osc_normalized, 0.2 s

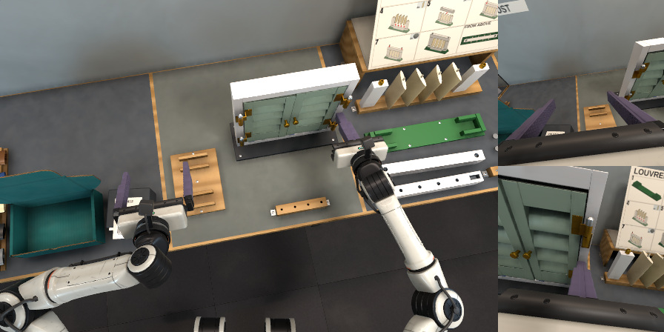R 774 -263 154, 88 17 -45, 19 -98 0, 0. L 569 207 273, 82 16 -54, 20 -98 0, 128. Camera 335 -12 1081, 30 0 -95, 1 -100 0

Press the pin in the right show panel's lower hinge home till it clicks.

[0.000, 0.000, -0.010, 0.000, 0.000, 0.000, 1.00, 0.000, 0.000, 0.000, 0.000, 0.000, 0.000, -1.00]
